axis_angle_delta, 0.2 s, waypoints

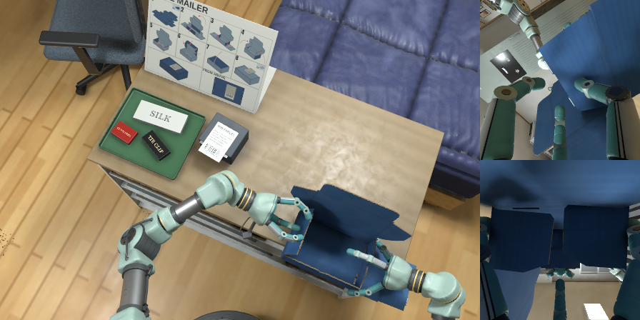R 531 -169 804, -2 92 -40, -87 18 46, 142, tips 0 -99 135, 82 50 137, -61 36 147. L 528 15 899, 2 -97 -24, 0 24 -97, 52, tips 0 34 147, 29 -17 147, -29 -17 147. Base. Camera 260 63 2052, 30 15 -94, 43 -90 0

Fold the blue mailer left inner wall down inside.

right position: 0.0 0.1 0.0; rotation: 0.86 -0.50 -0.12 0.2; thumb: 0.0 0.3 0.2; index: -0.1 -0.3 0.2; middle: 0.0 0.0 0.0
left position: 0.0 -0.1 0.0; rotation: -0.98 -0.18 -0.04 0.1; gripper: 5.2; thumb: 0.0 0.1 0.0; index: 0.0 0.0 0.0; middle: 0.0 0.0 0.0
base: 0.0 0.0 0.0
